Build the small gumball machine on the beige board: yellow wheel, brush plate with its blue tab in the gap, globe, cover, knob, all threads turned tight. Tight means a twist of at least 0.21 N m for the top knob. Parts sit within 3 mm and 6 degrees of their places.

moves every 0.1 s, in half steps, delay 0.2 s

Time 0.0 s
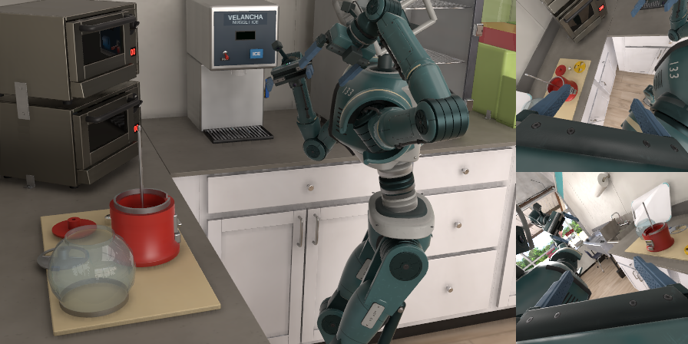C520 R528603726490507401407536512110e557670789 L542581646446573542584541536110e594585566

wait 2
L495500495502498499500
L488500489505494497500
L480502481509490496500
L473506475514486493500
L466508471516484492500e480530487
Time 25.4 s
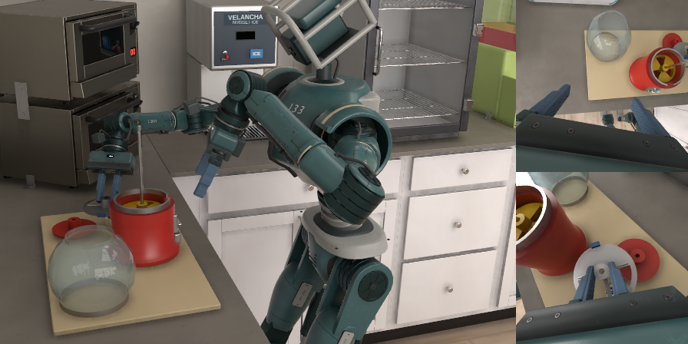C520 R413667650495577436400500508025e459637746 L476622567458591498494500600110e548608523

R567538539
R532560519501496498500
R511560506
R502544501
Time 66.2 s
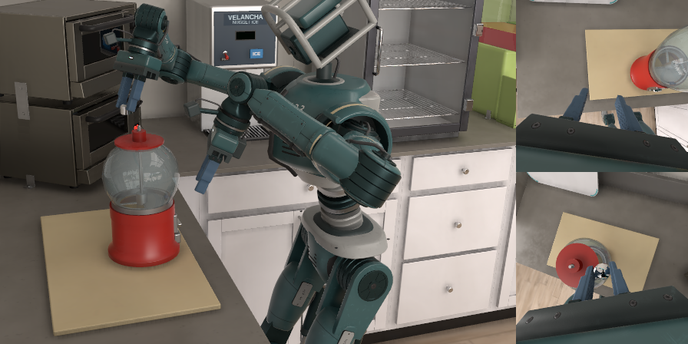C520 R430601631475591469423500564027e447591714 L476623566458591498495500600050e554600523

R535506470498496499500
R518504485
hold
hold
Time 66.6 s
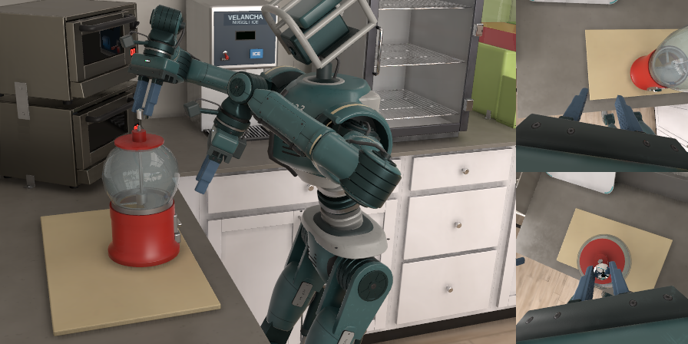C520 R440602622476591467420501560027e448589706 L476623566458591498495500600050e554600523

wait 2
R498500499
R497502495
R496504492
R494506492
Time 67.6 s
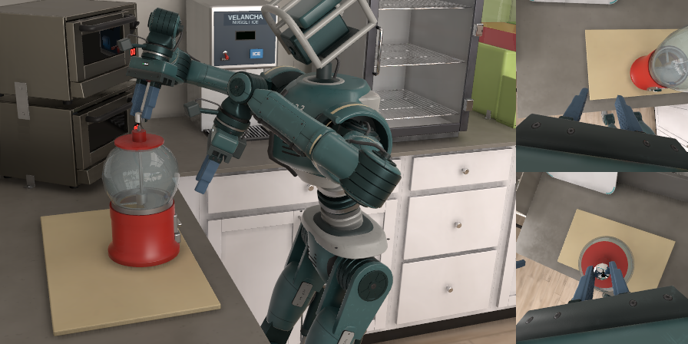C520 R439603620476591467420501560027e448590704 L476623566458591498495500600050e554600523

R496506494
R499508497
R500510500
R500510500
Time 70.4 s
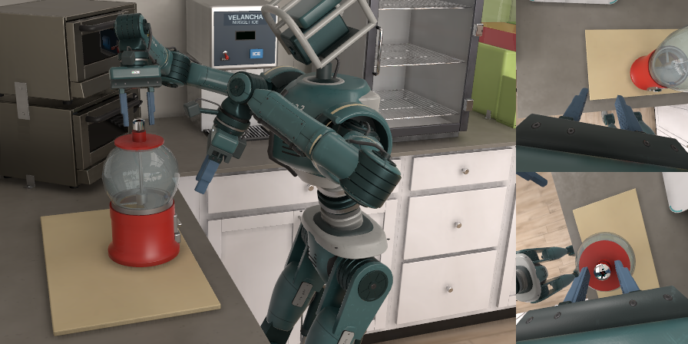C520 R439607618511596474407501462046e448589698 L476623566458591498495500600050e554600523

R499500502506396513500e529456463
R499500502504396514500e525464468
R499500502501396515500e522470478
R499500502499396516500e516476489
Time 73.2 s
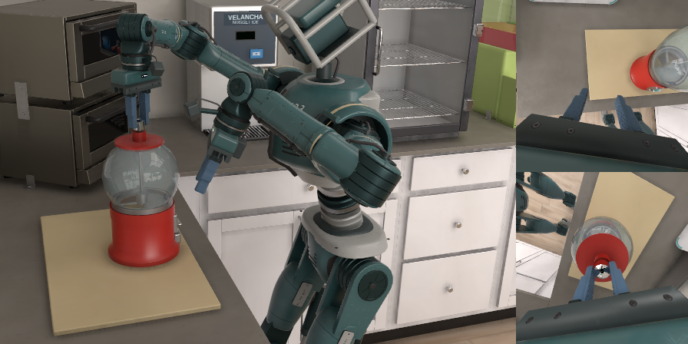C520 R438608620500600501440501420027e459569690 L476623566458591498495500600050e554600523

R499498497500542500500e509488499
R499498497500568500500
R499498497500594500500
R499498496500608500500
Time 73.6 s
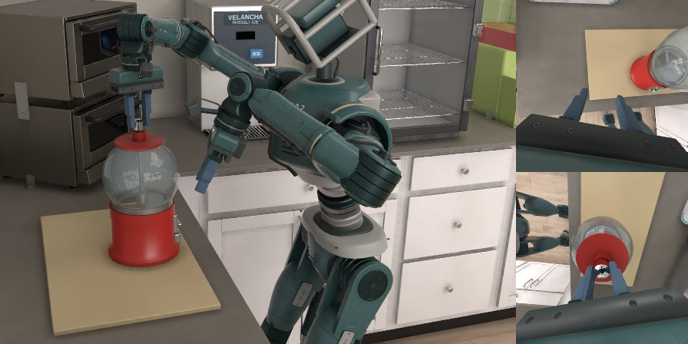C520 R438608620500600501419500441027e460568690 L477623566458591498495500600050e554600523

R499498496500610500500
R499498496500610500500e520480498
R499498496498610499500
R499498496498612499500
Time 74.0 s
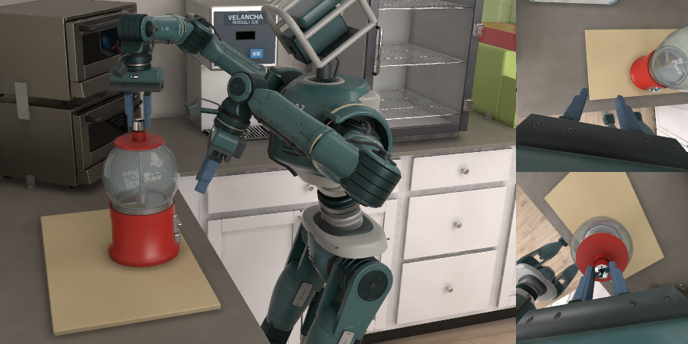C520 R438608620500600501401500514027e462565690 L477623566458591498495500600050e554600523

R499498496500612500500
R499498496500610500500e521480492
R499498496500610500500
R499498497499612502500
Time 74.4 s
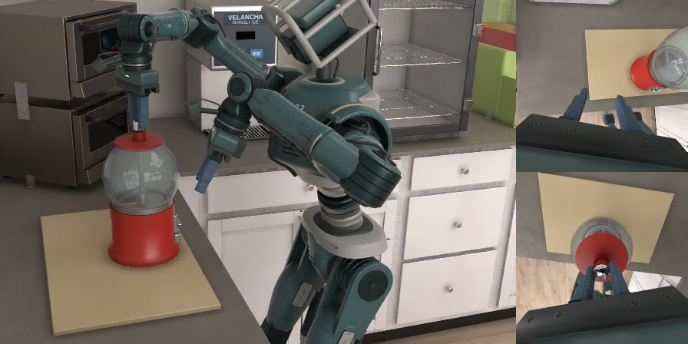C520 R439608620500600501444499583027e466561689 L476623566458591498495500600050e554600523

R499498497499612502500
R499498497500610500500
R499498497500610500500
R499498497500610500500e511492493
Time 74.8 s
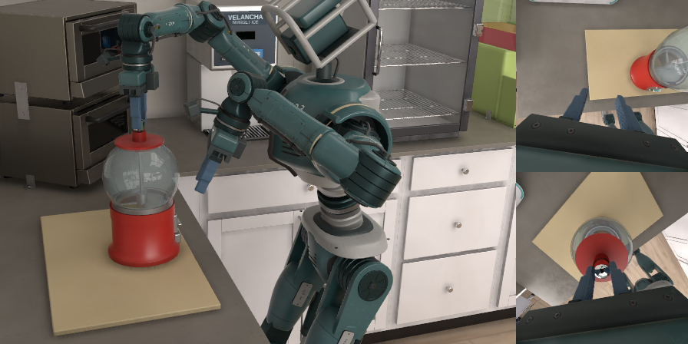C520 R439608620500600501525499597027e470557687 L476623566458591498495500600050e554600523

R499498497500608500500e501500498
R499498497500588500500
R499498497500562500500
R501498498500534500500
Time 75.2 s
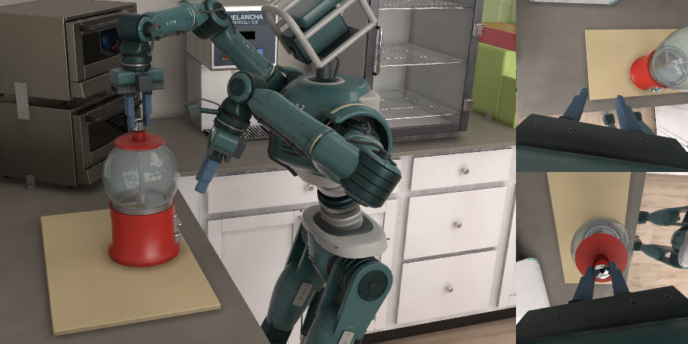C520 R438608620500600501592499540027e473555686 L476623566458591498495500600050e554600523

hold
hold
hold
R501498498500476500510
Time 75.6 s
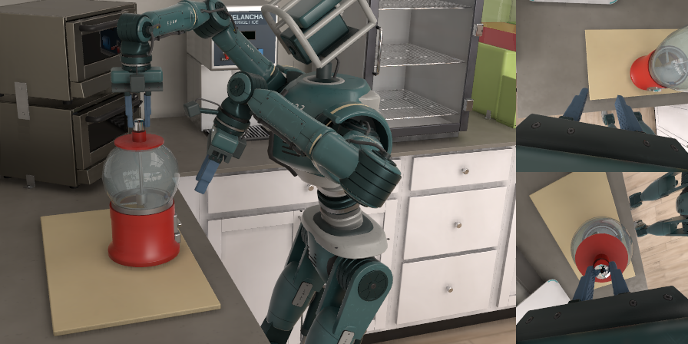C520 R438608620500600501598500519027e474554685 L476623566458591498495500600050e554600523

R501498498500450500500
R500500500500422500500
R497502501500400500500
R499502502500390500500
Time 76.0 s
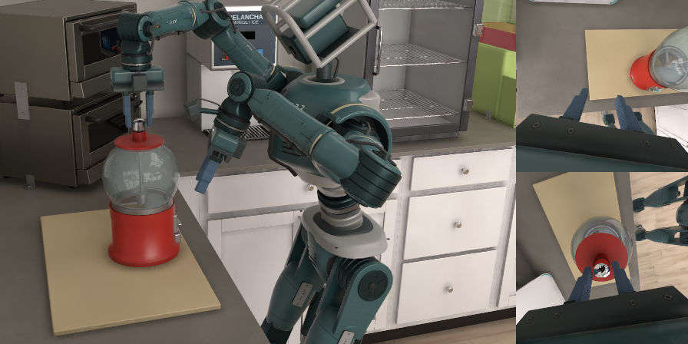C520 R439608619500600501593500537037e473555686 L477623566458591498495500600050e554600523

R500500500500388500500
R500500500500388500500
R500500500500388500500
R500500500500388500500e486514504
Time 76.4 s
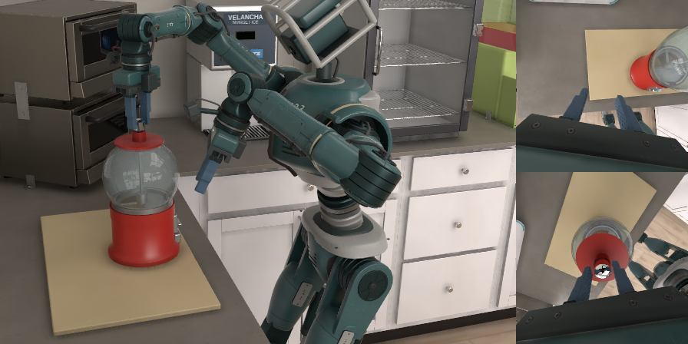C520 R438608619500600501539499592037e468559688 L476623566458591498495500600050e554600523

R500500500500388500500
R500500500500388500500
R500500500500388500500
R500500500500388500500
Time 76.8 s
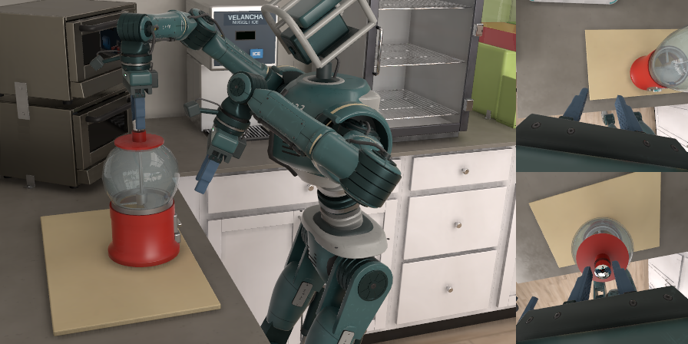C520 R438608619500600501447499585037e463564689 L477623566458591498495500600050e554600523

R500500500500388500500
R500502500500388500500e491514501
R500500500500388500500
R500500500500388500500
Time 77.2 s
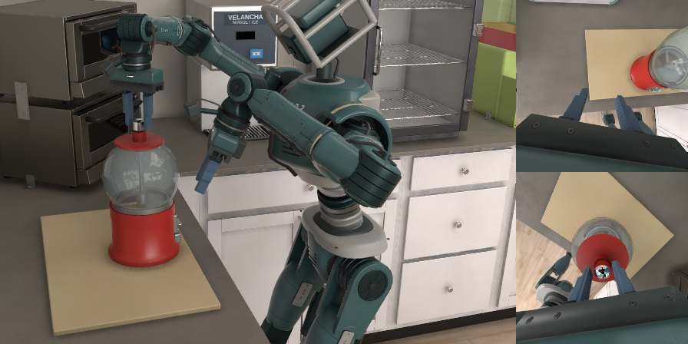C520 R438608619500600501404500527037e461567689 L476623566458591498495500600050e554600523

R499500502500388500500
R499500502500388500500
R500500500500388500500
R501502498500388500500e494510498
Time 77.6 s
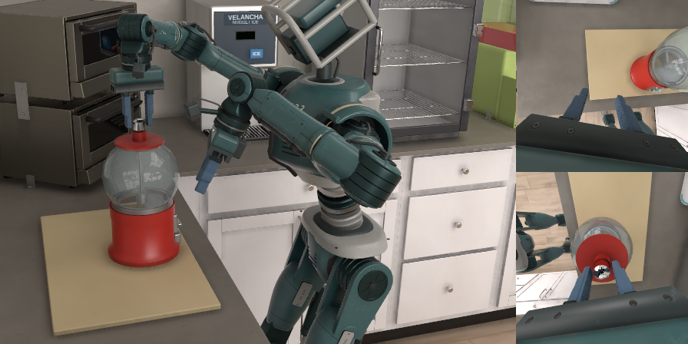C520 R438608619500600501416500445037e458571689 L477623566458591498495500600050e554600523

R500500500500388500500
R500500500500386500500
R500500500500386500500e499504497
R500500500500388500500e503496499
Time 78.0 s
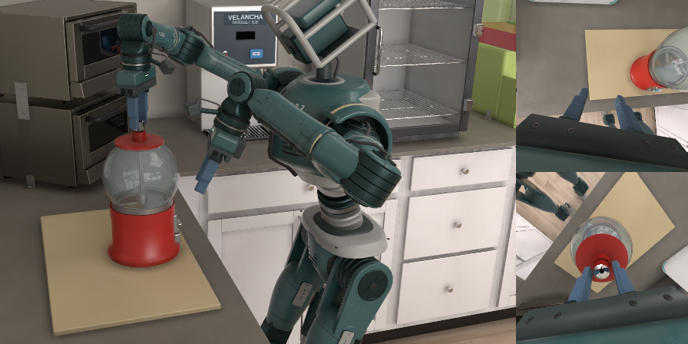C520 R439608619500600501486501401037e457573689 L476623566458591498495500600050e554600523

R500500500500392500500
R500500500500412500500
R500500500500440500463
R500500500500490500500
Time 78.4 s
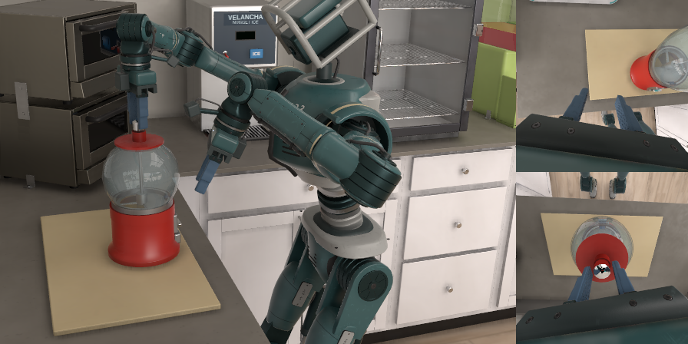C520 R438608619500600501564500423037e456575689 L477623566458591498495500600050e554600523

R500500500500538500500
R500500500500576500500
R500500500500600500500e509482503
R500500500500610500500
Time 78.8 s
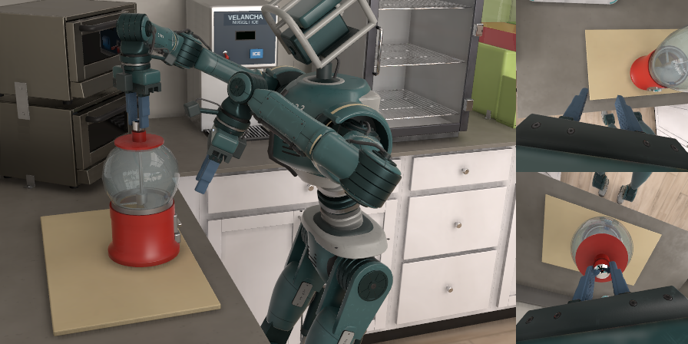C520 R438608619500600501573500432027e456575689 L477623566458591498495500600050e554600523

R500500500500612500500
R500500500500612500500
R501500498500612500500
R501500498500614500500e511480499
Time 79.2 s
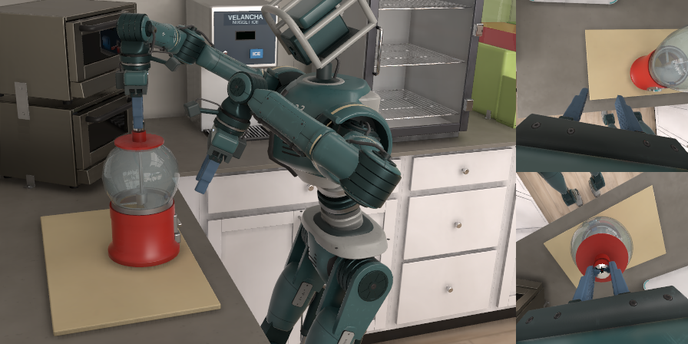C520 R438608619500600500502500400027e458572690 L476623566458591498495500600050e554600523

R501500498500614500500
R501500498500612500500
R501500498500610500500
R499500496500612500500e516482497
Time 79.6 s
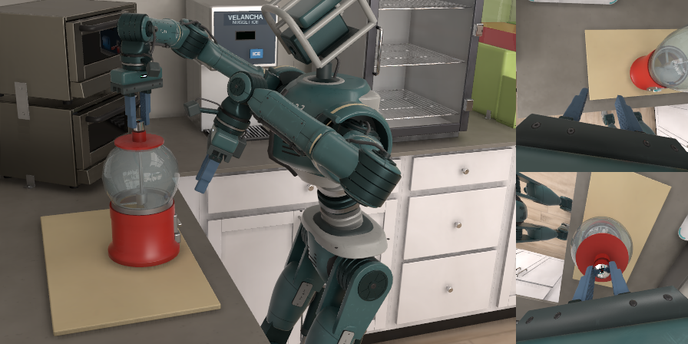C520 R438608620500600501419500441027e460568690 L476623566458591498495500600050e554600523

R499500496498612499500
R499500496498612499500
R499500496498612499500
R499500496498612499500e519480494
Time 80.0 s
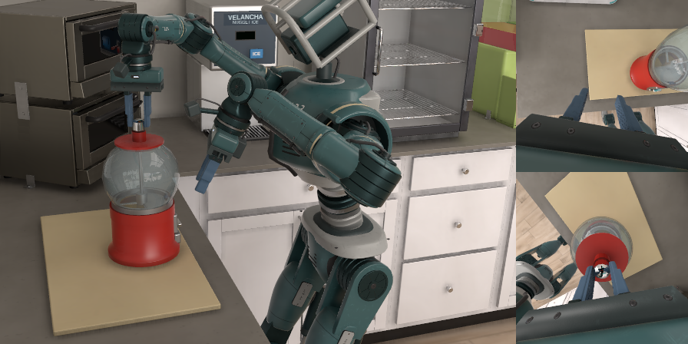C520 R438608620499600501401499510027e462565690 L477623566458591498495500600050e554600523

R499500496498612499500
R499500496498612499500
R499500496498612499500
R499500496498612499500e522480490
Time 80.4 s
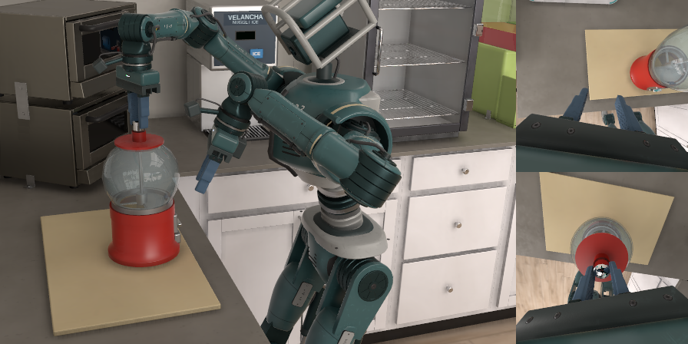C520 R439608620499600501442499581027e466561689 L477623566458591498495500600050e554600523

R499500497498612499500
R499500497498612499500
R499500497500612500500
R499500497500612500500e510492495
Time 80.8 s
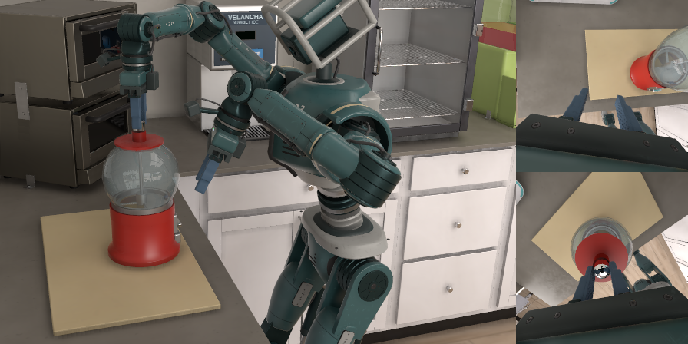C520 R439608620500600501523499597027e471557687 L477623566458591498495500600050e554600523

R499500497499610502500e499500502
R499500497500590500500
R499500497498564499500
R501500498499534502500
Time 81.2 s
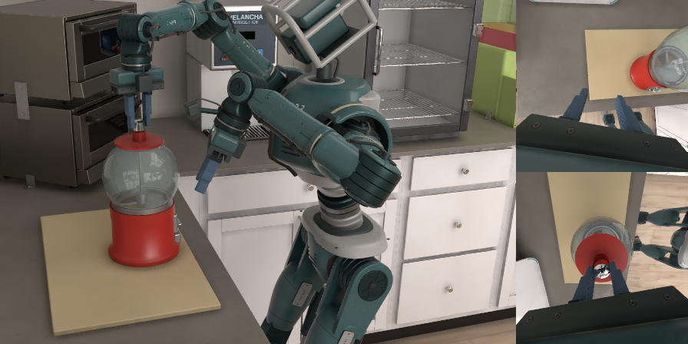C520 R438608620500600501588499548027e473555686 L476623566458591498495500600050e554600523

hold
hold
hold
R501500498500476500510
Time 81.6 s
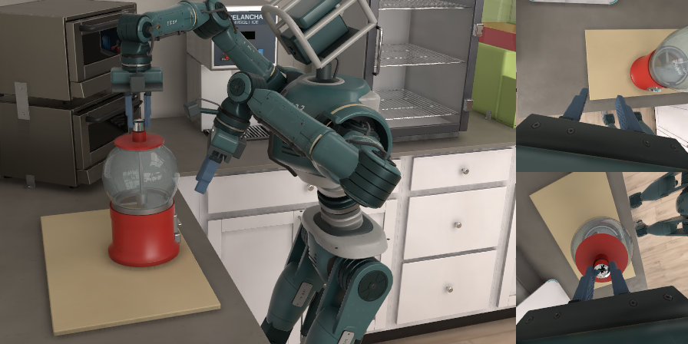C520 R438608620500600501598500519027e474555685 L476623566458591498495500600050e554600523

R501500498500450500500
R501500498500422500500
R497500501500400500500
R497500501500390500500
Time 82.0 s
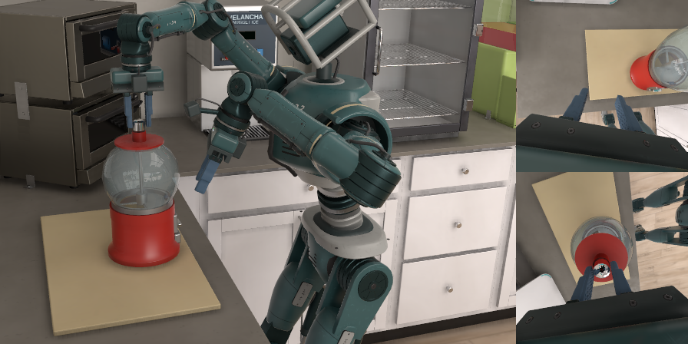C520 R439608619500600501593500537035e473556686 L476623566458591498495500600050e554600523

R499500502500388500500
R500500500500388500500
R500500500500388500500
R500500500500388500500
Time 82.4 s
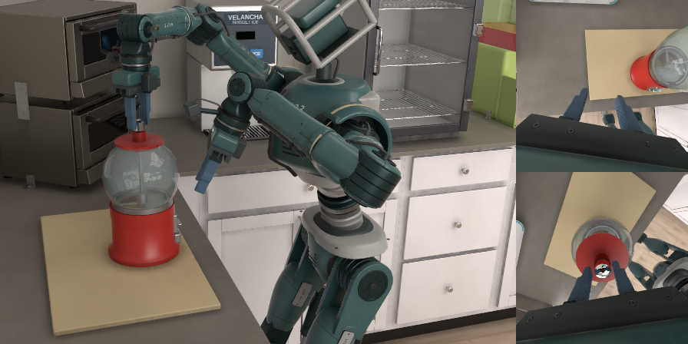C520 R438608619500600501539499592037e468559688 L476623566458591498495500600050e554600523

R500502500500388500500e487512506
R499502502500388500500
R500500500498388499500
R500500500500388500500
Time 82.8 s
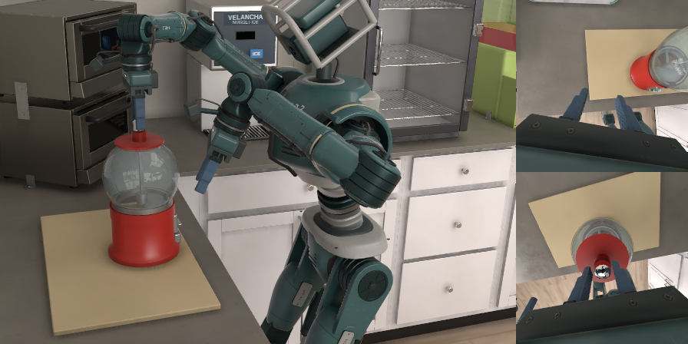C520 R438608619500600501456499590037e464563689 L476623566458591498495500600050e554600523

R500500500500388500500
R500500500500388500500
R500500500500388500500
R500500500500388500500e494512500
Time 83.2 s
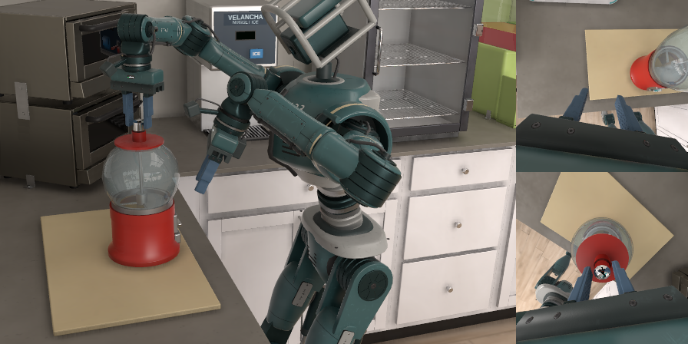C520 R439608619500600501401500516037e460568690 L476623566458591498495500600050e554600523

R500500500500388500500
R500500500500388500500
R500500500500388500500
R498502499500388500500
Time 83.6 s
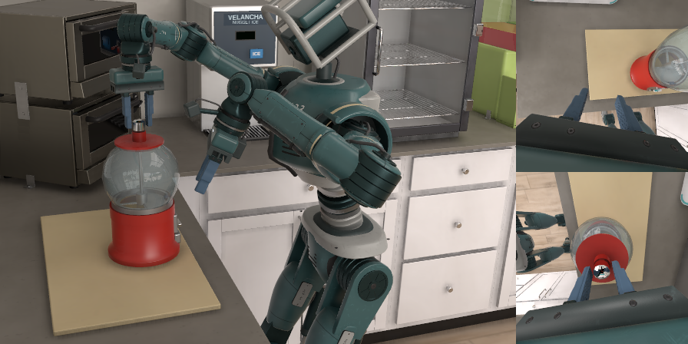C520 R438608619500600501423500437037e458572690 L477623566458591498495500600050e554600523

R500500500500388500500
R500500500500388500500
R500500500500388500500e504494501
R500502500500388500500
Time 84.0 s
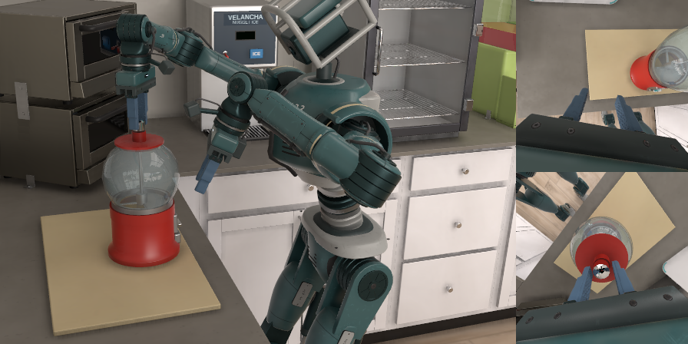C520 R438608619500600501486501401037e456575689 L476623566458591498495500600050e554600523

R502500501500390500500
R500500500500410500500
R500500500500440500463
R500500500500490500500e504494501
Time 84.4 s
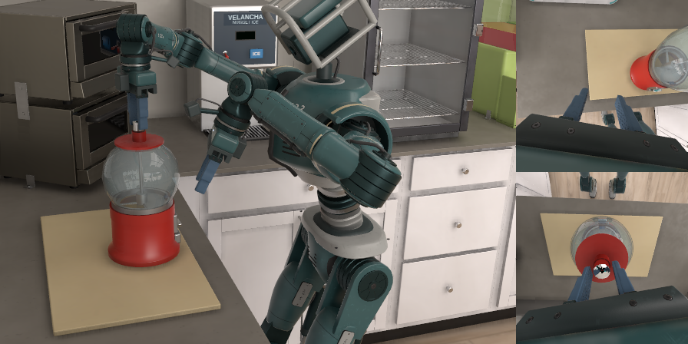C520 R439608619500600501564500424037e456575689 L477623566458591498495500600050e554600523

R500500500500538500500
R500500500500578500500
R500500500502602501500
R500500500502610501500
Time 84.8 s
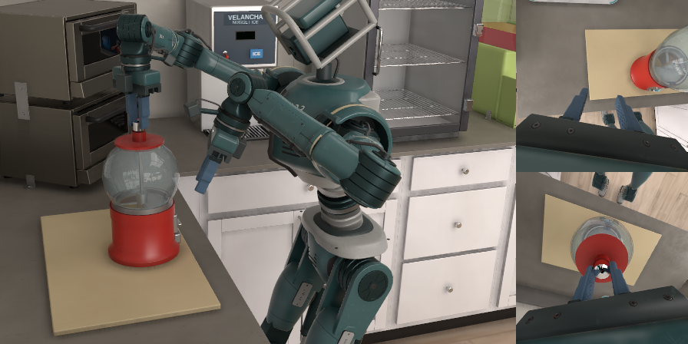C520 R438608619501600501573500432027e456575689 L477623566458591498495500600050e554600523

R500500500500612500500
R501500498500612500500
R501500498500612500500e510480501
R501500498500612500500
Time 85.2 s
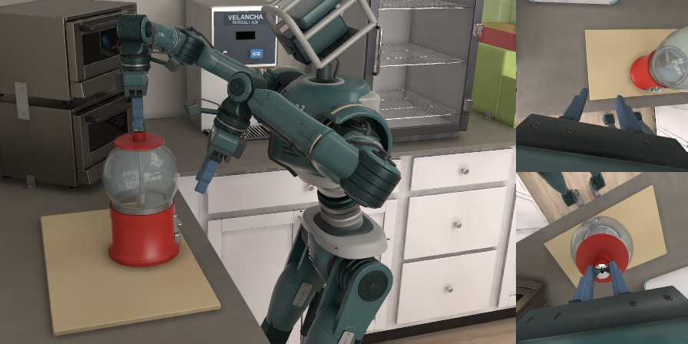C520 R438608619500600501502501400027e457573689 L476623566458591498495500600050e554600523

R501500498500612500500
R501500498500612500500
R501500498500612500500e515480499
R499500496500612500500
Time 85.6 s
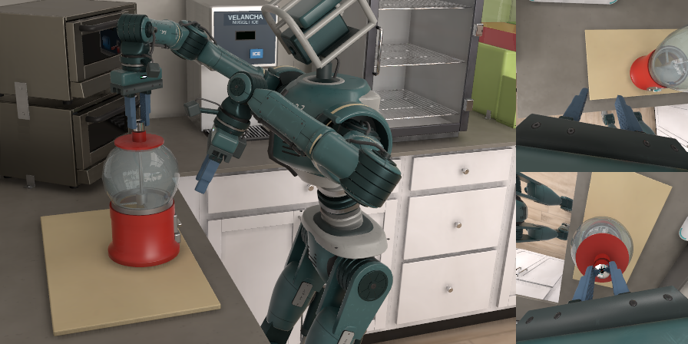C520 R438608620500600501426500432027e459569690 L476623566458591498495500600050e554600523

R499500496500612500500
R499500496500612500500
R499498496500612500500
R499498496497612501500e518478497
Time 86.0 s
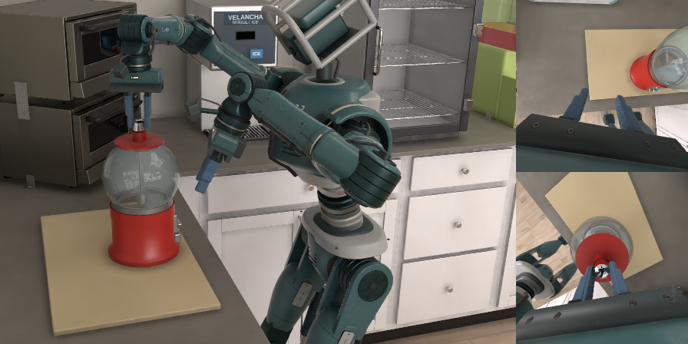C520 R438608620500600501401500511027e462565690 L477623566458591498495500600050e554600523

R499498496497612501500
R499498496500612500500
R499498496500612500500
R499498497500612500500e522478490
